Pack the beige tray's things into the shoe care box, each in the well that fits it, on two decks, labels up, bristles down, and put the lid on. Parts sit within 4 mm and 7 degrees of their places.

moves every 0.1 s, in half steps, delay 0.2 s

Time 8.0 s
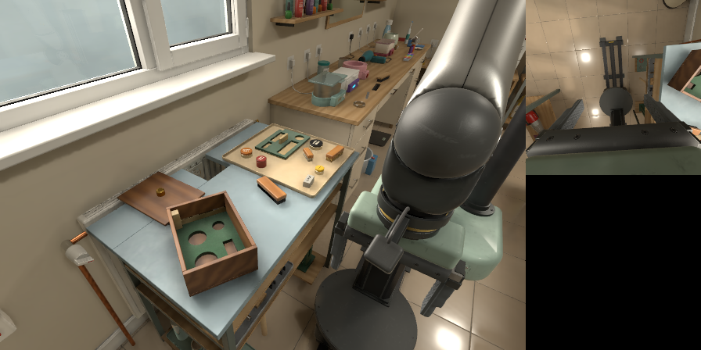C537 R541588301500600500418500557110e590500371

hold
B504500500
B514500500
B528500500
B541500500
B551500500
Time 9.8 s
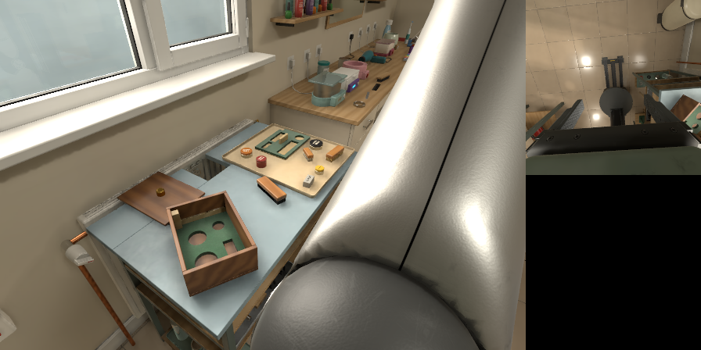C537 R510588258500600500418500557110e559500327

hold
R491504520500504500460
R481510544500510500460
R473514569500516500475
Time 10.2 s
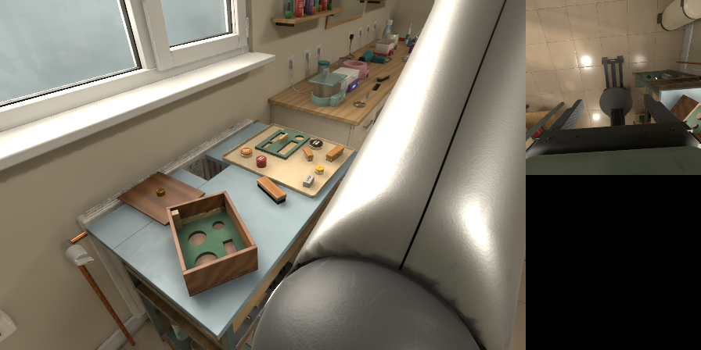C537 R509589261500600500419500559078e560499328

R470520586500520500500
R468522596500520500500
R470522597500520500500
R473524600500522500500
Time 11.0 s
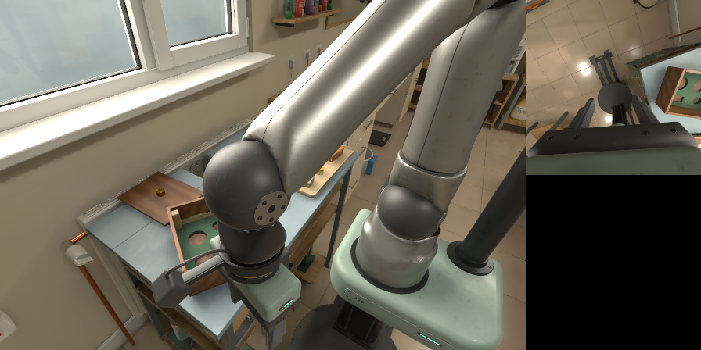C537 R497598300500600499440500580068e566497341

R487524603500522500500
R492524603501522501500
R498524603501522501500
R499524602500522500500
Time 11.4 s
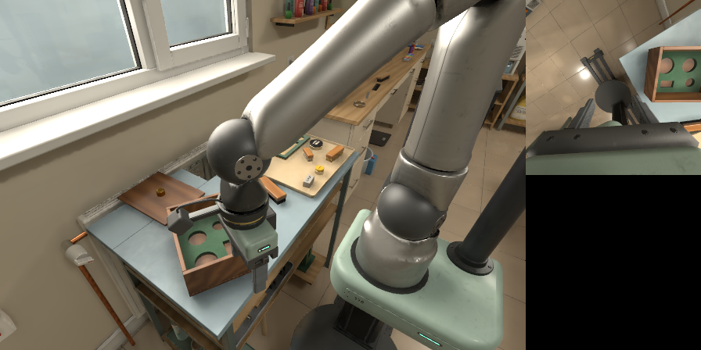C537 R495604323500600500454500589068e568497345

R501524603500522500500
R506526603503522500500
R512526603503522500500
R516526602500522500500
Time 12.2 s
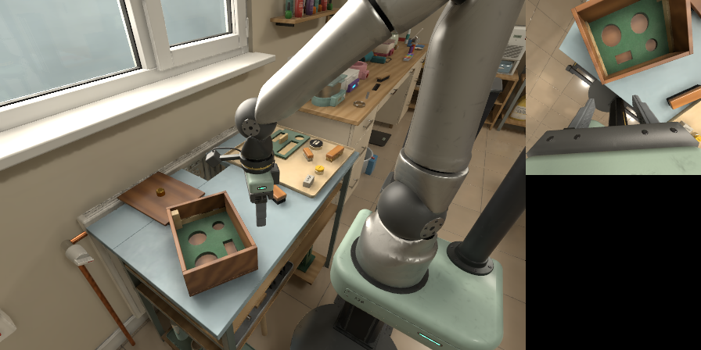C537 R500615368500600499486500599068e565498348

R532524598500522500500
R536526596503522500500
R542526594503522500500
R546524592501522499500
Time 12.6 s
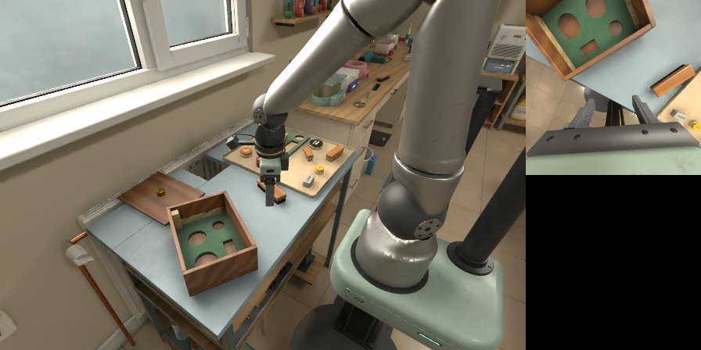C537 R508622393500600500505500600068e557499349

R549524592500522500500
R550524591500522500500
R555524589501522499500
R555524587503522500500
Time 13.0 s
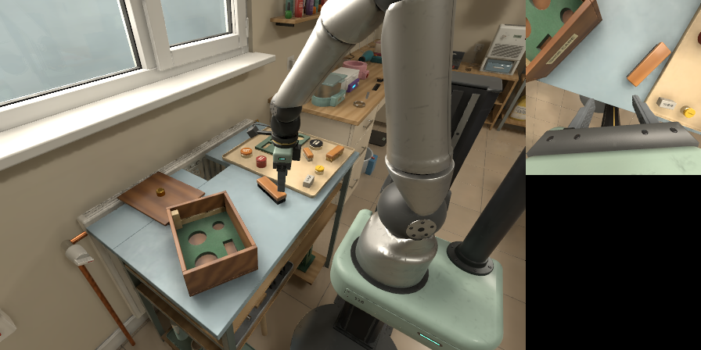C537 R518626411500600499520501598068e545502355

R559524585501522501500
R562526582500520500500
R562530580501520499500
R559540571501522499500
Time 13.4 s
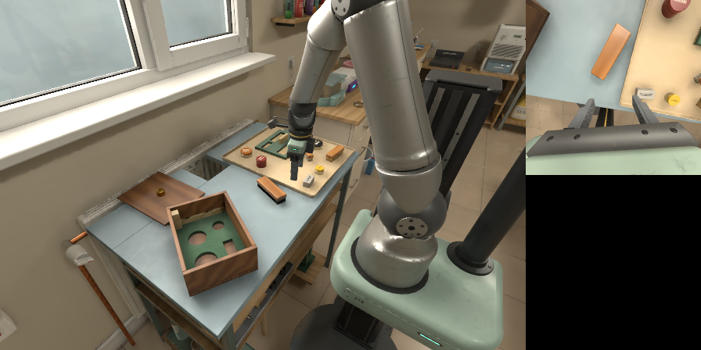C537 R533633432500600499538501593068e537507368

R551548560500520500500
R532544536
R511536511
R500520500
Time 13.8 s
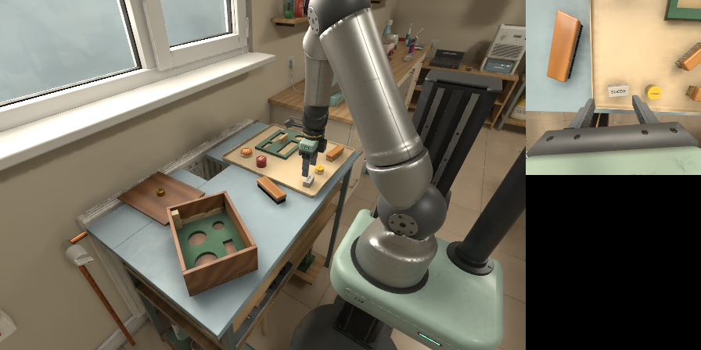C537 R542641443500600499548501588068e533515384

hold
hold
hold
hold
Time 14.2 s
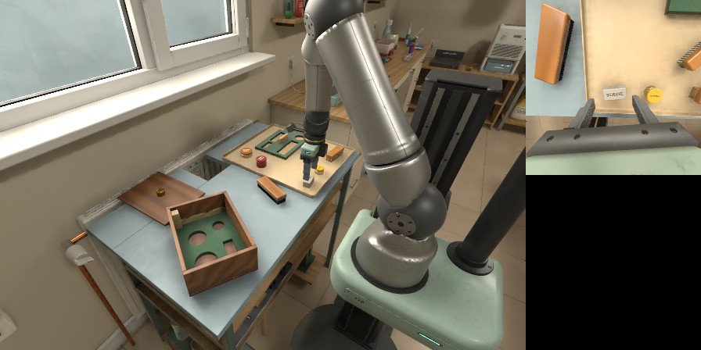C537 R542644443500600500548500588068e532516385

R499512504
R499526507500498500500
R499534507
R500534503500498500500
R500524500
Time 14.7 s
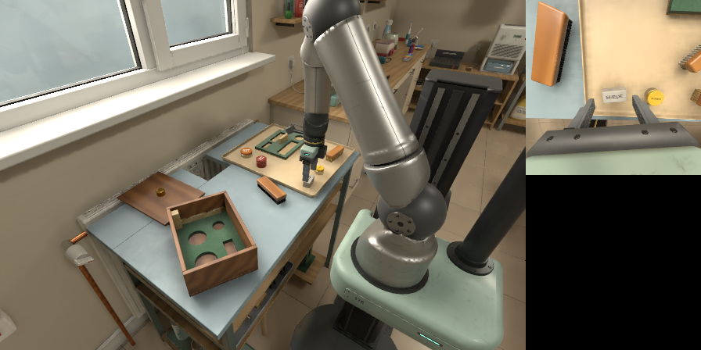C537 R542649444500600500547500588068e531519389

R500514500
R499506499
R500502500
hold
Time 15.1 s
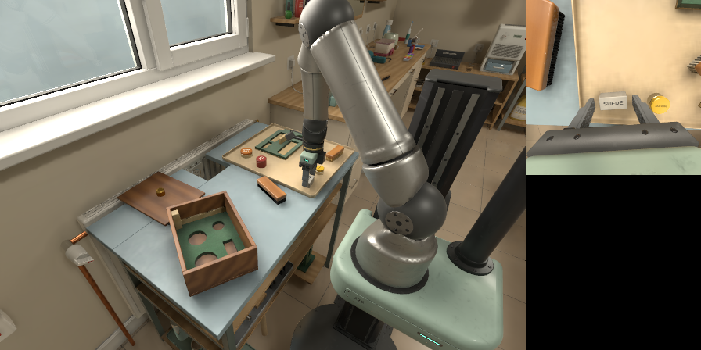C537 R542653444500600499546501589068e531521392

R500500500500500500471
hold
hold
hold
hold
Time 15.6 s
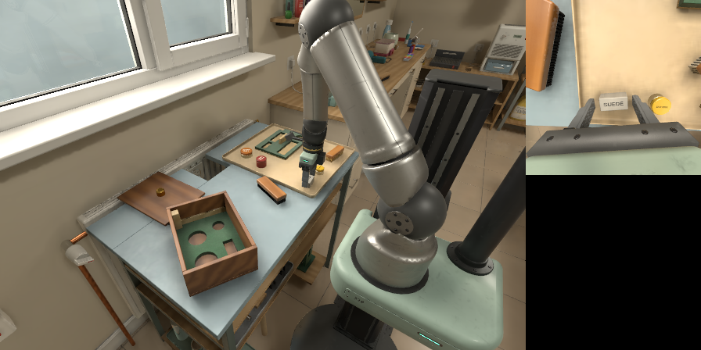C537 R542653444500600499546501589060e531521392

hold
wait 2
R496480496500498500500
R490460487500494500500
R473448467500486500500
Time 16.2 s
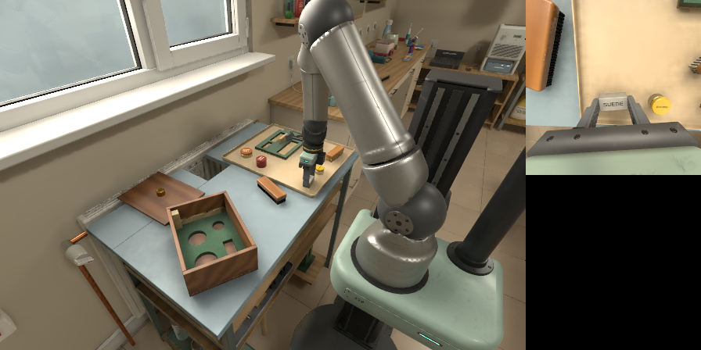C537 R541651443500600499546501589049e531520390

R455448449500478500500
R442456433500474500500
R440466428500474500500
R437472425500474500500
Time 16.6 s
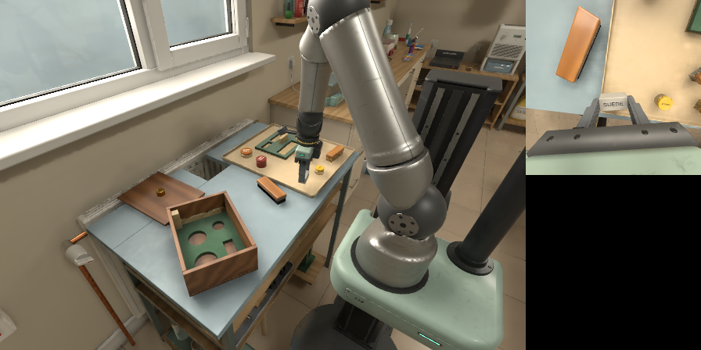C537 R533640433500600500532500595049e533511376

R435476423500474500500
R434478425500474500500
R435478426499474499500
R435478423499474499500
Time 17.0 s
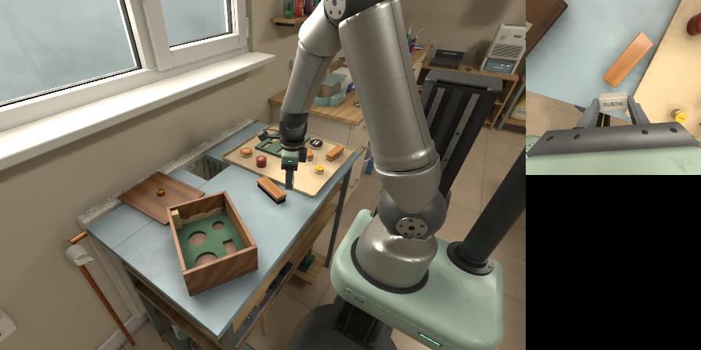C537 R518634416500600501512499599049e537506362

R435478423499474501500
R435478423499474501500
R434478425500474500500
R435478426500474500500
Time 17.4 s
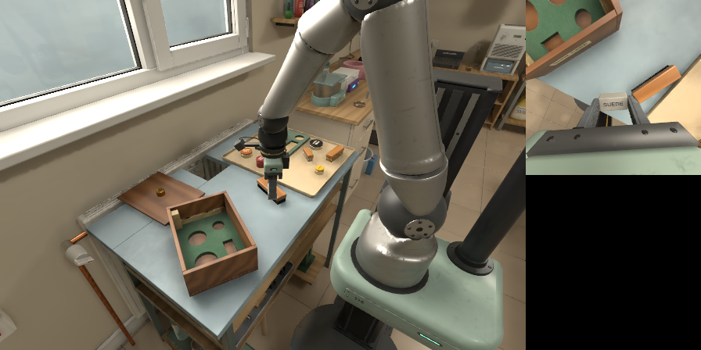C537 R504629399500600500492500600049e541503352

R435478423499474501500
R435480423499474501500
R435484423500474500500
R438496429500476500500
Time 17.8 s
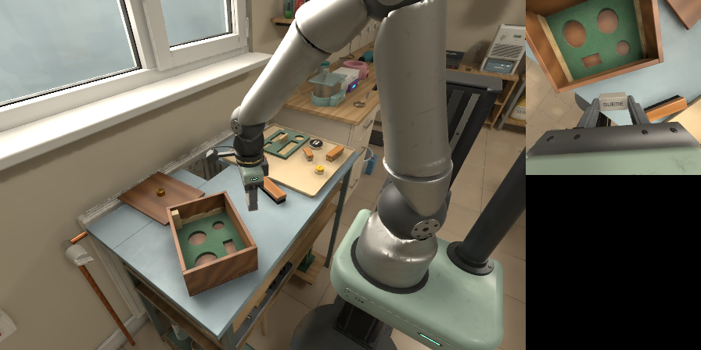C537 R487624380500600500470500595049e542502346

R447512437499478499500
R468524462
R489530486499496501500
R500520500
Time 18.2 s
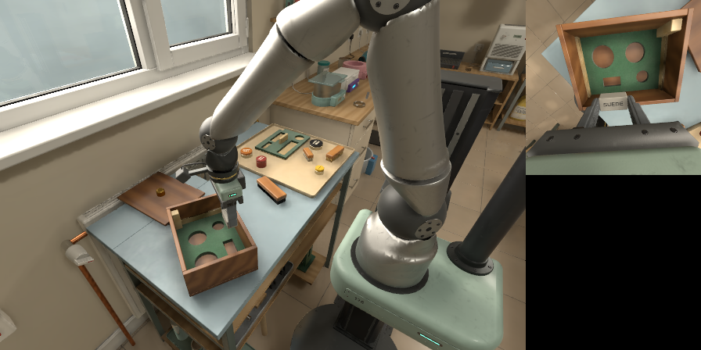C537 R478627369501600500458500591049e536504342

hold
hold
hold
hold
hold
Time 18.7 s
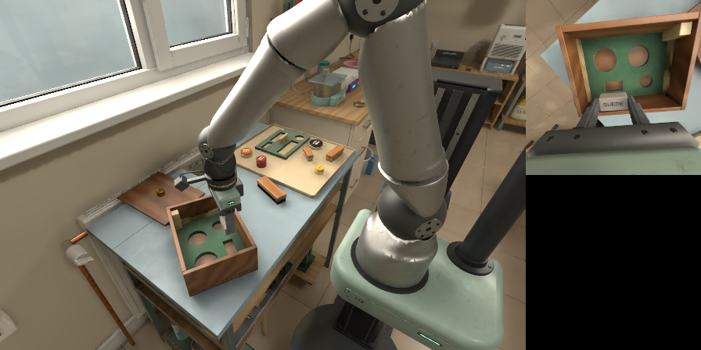C537 R478629369500600500458500591049e534505342

R500524500499500504500
R499550501496500510500
R499566501496500510500
R500568500497500508500
R500554500
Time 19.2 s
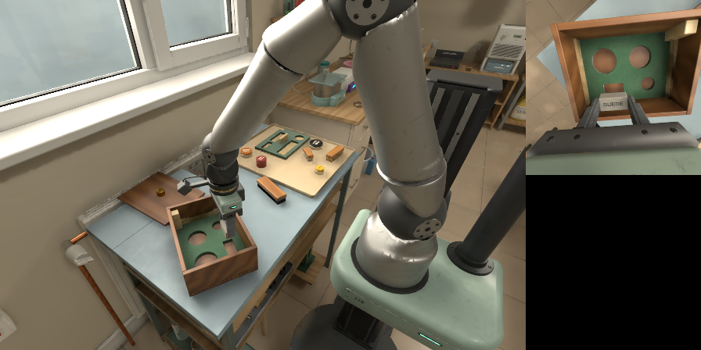C537 R478637369496600498458500591049e529508345

R500536500e472516508
R501520499e483510503
R501510501e491504503
R503506503e496504504
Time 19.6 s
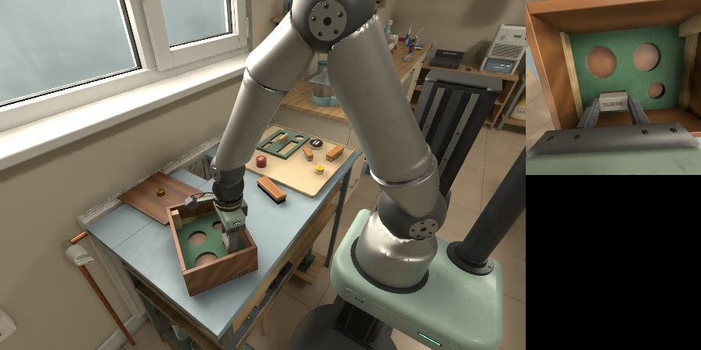C537 R478647369493600497458500591049e522511347

R504508501e494504500
R500514500504500493500e480514483
R497518500506500486500e468522470
R499514499504500490500e476516476
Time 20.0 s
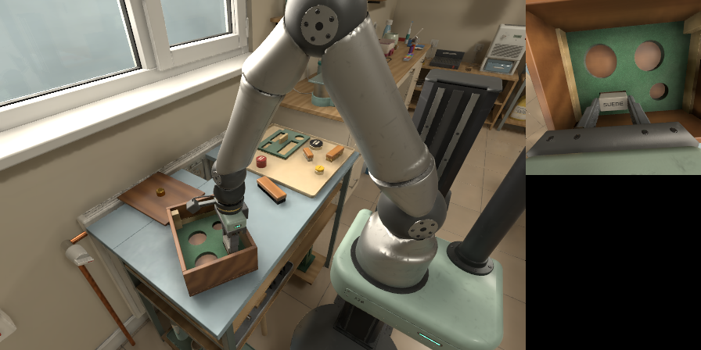C537 R478649369494600497458500591049e520513346

R500504500503500497500e492504491
hold
R499500499
R499500499500500500510
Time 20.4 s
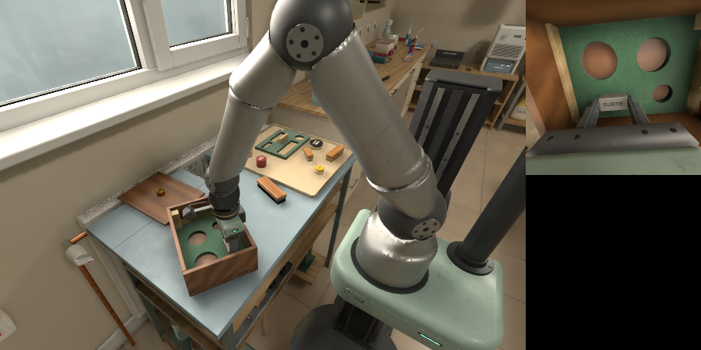C537 R478652369500600500458499591049e516515343

R500500500500500500507
hold
hold
hold
